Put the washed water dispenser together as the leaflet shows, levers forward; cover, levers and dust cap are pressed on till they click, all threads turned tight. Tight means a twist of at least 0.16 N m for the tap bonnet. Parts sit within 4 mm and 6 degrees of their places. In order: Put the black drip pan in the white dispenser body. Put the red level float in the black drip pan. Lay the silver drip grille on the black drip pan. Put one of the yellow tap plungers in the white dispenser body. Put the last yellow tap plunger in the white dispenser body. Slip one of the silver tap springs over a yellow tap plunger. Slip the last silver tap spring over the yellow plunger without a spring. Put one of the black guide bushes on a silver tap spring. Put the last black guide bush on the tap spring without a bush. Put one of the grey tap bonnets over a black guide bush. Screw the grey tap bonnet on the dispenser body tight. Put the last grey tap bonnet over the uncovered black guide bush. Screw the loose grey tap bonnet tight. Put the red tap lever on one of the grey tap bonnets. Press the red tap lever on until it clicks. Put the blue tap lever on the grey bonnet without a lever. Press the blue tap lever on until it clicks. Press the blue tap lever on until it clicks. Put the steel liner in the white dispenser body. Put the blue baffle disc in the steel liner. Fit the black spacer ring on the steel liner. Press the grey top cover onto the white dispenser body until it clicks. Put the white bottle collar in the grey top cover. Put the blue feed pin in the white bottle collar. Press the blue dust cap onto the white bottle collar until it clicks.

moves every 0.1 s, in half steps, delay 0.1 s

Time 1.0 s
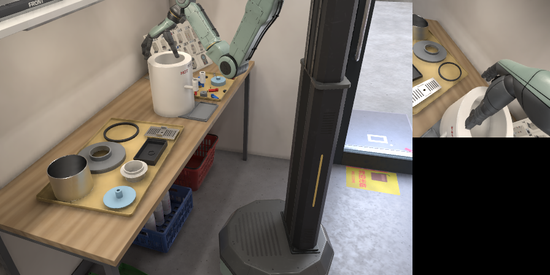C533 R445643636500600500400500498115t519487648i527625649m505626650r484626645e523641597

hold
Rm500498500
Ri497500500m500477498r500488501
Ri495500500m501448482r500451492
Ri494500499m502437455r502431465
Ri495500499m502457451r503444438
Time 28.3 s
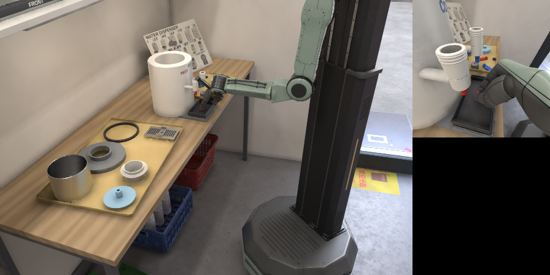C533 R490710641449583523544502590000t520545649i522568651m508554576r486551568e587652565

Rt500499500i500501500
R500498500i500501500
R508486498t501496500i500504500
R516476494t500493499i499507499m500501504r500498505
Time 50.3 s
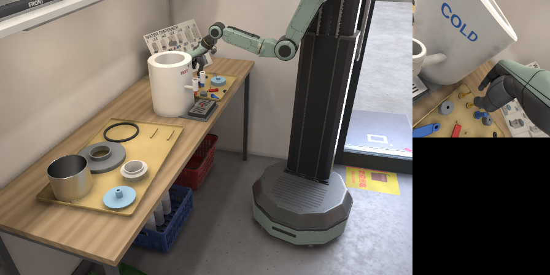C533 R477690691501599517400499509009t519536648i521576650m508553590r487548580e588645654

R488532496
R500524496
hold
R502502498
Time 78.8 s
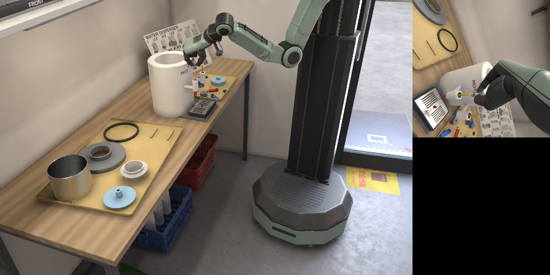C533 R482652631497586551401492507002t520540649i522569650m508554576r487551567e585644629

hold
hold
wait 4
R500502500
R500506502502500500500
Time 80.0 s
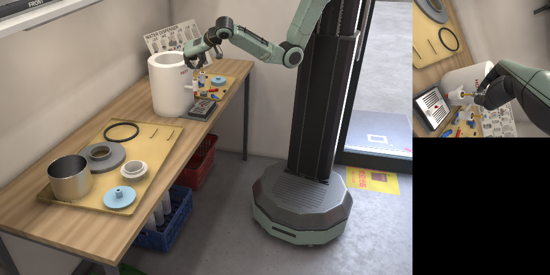C533 R482655632497586551401492507002t520540649i522569650m508554576r487551567e587645630

R500510500
R500510500
R500510500
R500512500
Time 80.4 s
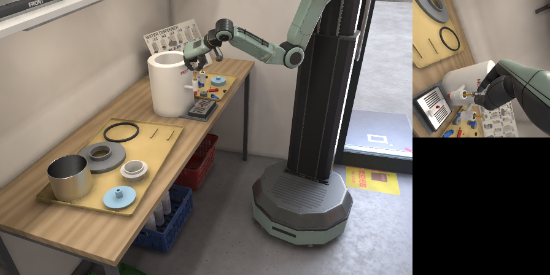C533 R482658632497586551401492507002t520540649i522569650m508554576r487551567e587645630

R500512500
R500510500
R500510500
R500510500
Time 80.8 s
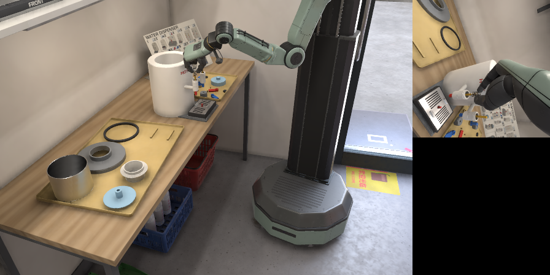C533 R482660632497586551401492507002t520540649i522569650m508554576r487551567e588645630

R500510500
R500512500
R500512500
R500510500
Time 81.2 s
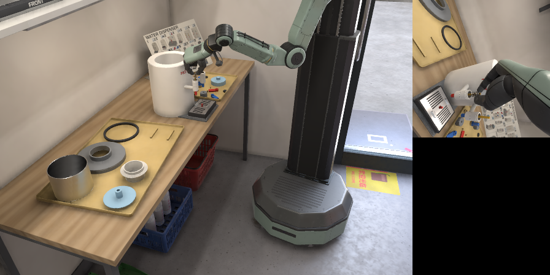C533 R482663632497586551401492507002t520540649i522569650m508554576r487551567e589646631

R500510500
R500510500
R500510500
R500510500
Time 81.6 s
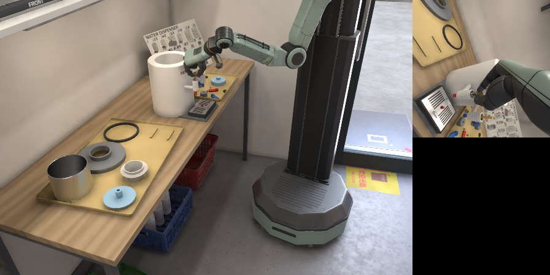C533 R482665632497586551401492507002t520540649i522569650m508554576r487551567e590646631

R500510500
R500512500
R500508500
hold
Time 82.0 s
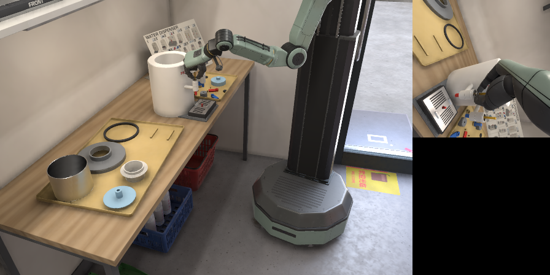C533 R482668632497586551401493507002t520540649i522569650m508554576r487551567e591646631

R500500500
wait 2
Rt501504499i500497499
R500498500t499500500i500499500
Rt500499500i500501500
R500496500t500499500
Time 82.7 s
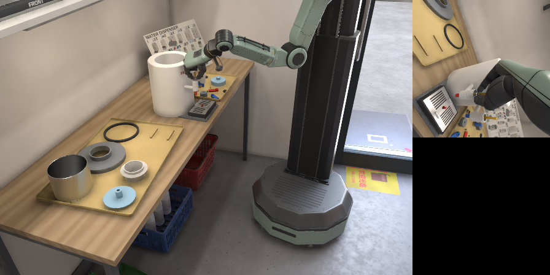C533 R482668632497586551401492507002t520540649i522569650m508554576r487551567e591646631

R500484500i500501500
R500470498t501499500i500501500
R500464498t500495500i499505500m500500501r500500501
R502462500t500494500i499508500m500500502r500498506
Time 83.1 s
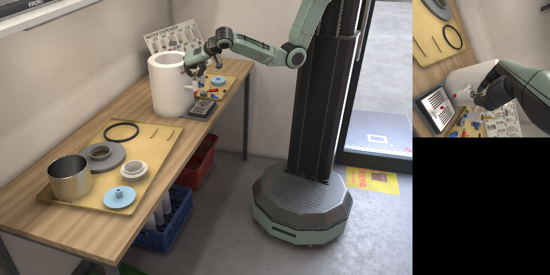C533 R482664632497586551401492507005t520538649i522571650m508554576r487551567e590646631

R508454506498498498500t500496500m500499508
R516448514496496498500t500499500m500499505r500499507
R529452535494494500500m499499508r500499506
R542464559492490500500m499500506r500499505
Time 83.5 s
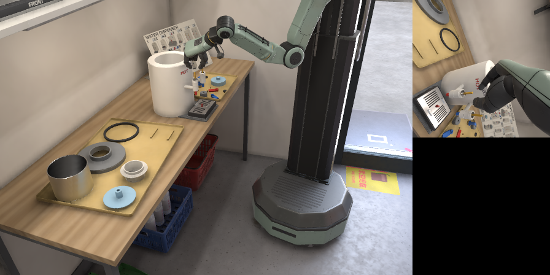C533 R483654633496587549400493505013t520533649i521579650m509553582r487549574e588645631

R538484579488488500500m500500506r500499503
R529500593486486500500r500500502
R519512596486486498500
R508520590486486498500
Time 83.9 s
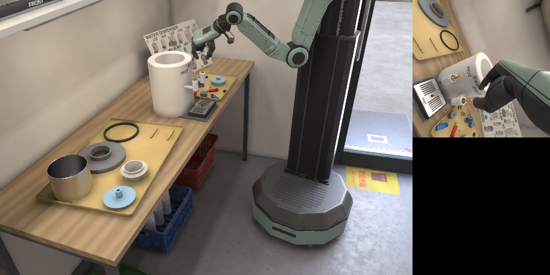C533 R491650649491591541400492496013t520533649i521579650m508552589r487548579e595648639

R502524586486486498500
R498526586484484498500
R494530590484484498500
R489536594484484498500
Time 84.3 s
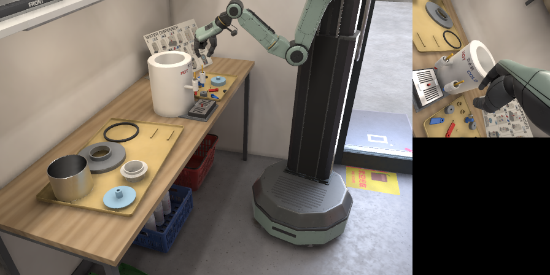C533 R492655668488595528401492485013t520533649i521579650m508552589r487548580e598649647

R483546599482480496500
R479552601480480495500
R476554591484482496500
R474554577486486496500
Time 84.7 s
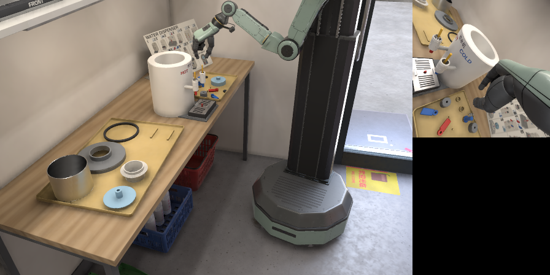C533 R489665689488599513404492472013t520533649i521579650m508552589r487548580e592646658

R476552567488488496500
R478552557492490496500
R477554551492490498500
R475554545494492498500
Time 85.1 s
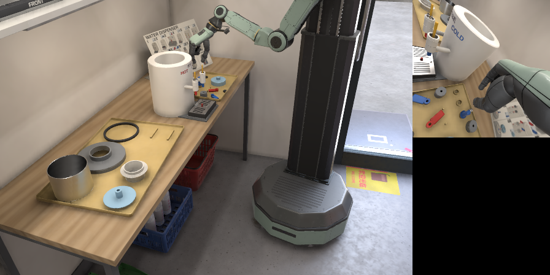C533 R483678704491600502408492463013t519533649i521579650m508552589r487548580e583640670

R477554539496496498500
R477556535498498498500
R479558531500498500500
R481556525
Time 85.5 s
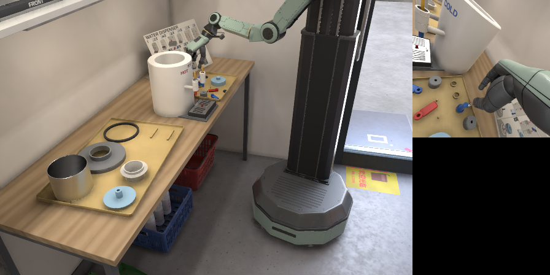C533 R479688713492600496409491459013t519533649i521579650m508552589r487548580e575632679

R484556518
R488550510
R494542502
R498526498
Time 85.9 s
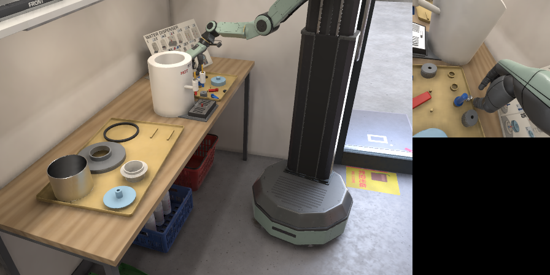C533 R475702719492600496410491458013t519533649i521579650m508552589r487548580e568625686

hold
hold
hold
hold
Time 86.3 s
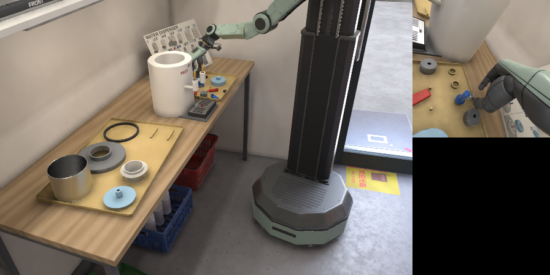C533 R474705719492600497410491458013t519533649i521579650m508552589r487548580e567624686

hold
hold
R502512496
R504522492
R502524492
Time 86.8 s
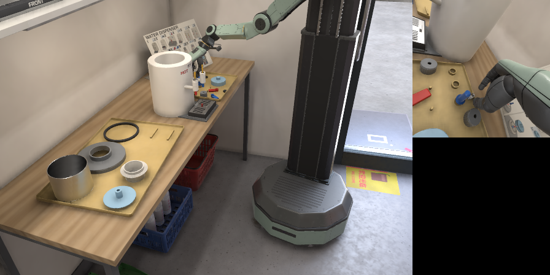C533 R475707718492600497410491458013t519533649i521579650m508552589r487548580e567624686

R502522494
R502516494
R502512496
R502508498
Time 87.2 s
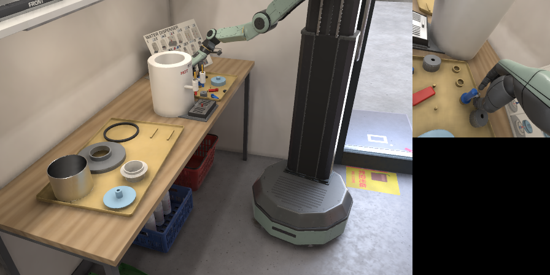C533 R475711717492600497410491458013t519533649i521579650m508552589r487548580e567623686

hold
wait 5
Rt500504500i500495500
Rt500506500i500494500
R498498500i501493500
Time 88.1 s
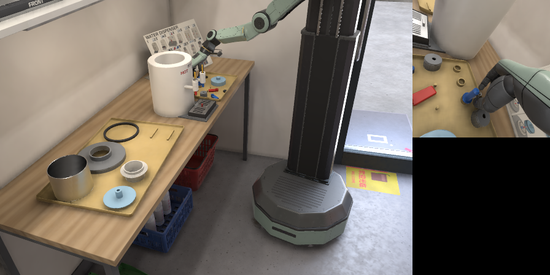C533 R475712717492600497410491458012t520534649i521578651m508552589r487548580e566623686

Rt500505500i501493500
R500500500t500505500i501493500
Rt500505500
Rt500503499i500495498
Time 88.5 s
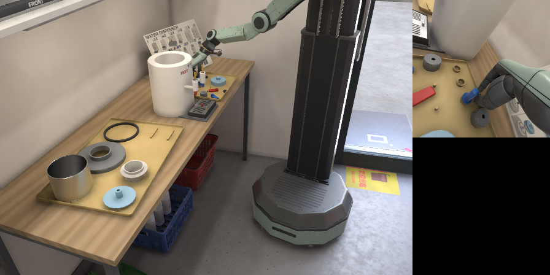C533 R475712717492600497410491458002t520540649i522571651m508552589r487548580e566623686

Rt500506497i501491496m500500497r500500497
R500492500t501507497m500499496r500500496
R500478500t501510497i501491497m500500496
R500462498i501492498m500500496r500500497
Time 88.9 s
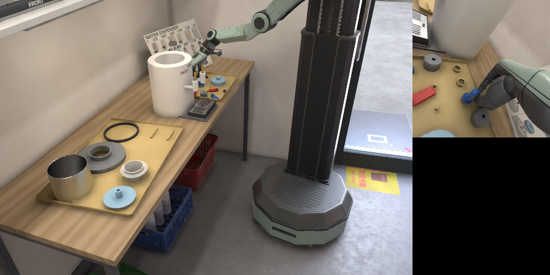C533 R475712717492600497410491458001t519540649i522569650m508552588r487548578e567624686

R502450496500504500500t501509498m500500496r500500497
R502442494500510500500
R504440488498514498500m500500496r500501497
R504438484498514498500
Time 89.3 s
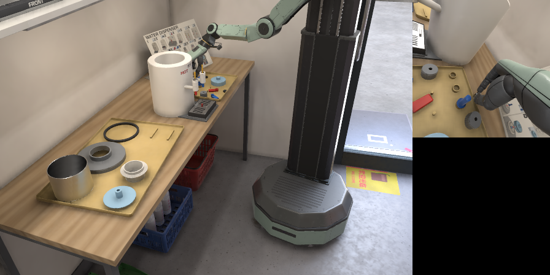C533 R475701716492600497408491462001t520541649i521569651m508552582r487548573e572630681

R506438482500516500500m500500496r500501497
R507436474500520500500
R509436464498522500500m500501497r500501497
R509434460500524500500
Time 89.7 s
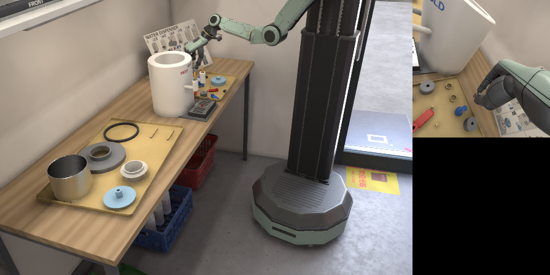C533 R476689713492600498404491472001t520541649i521569651m508552578r487550570e578636674

R511432452500528498500
R512428442498532498500m500501499r500501499
R514426434498536500500
R518420423500540500500
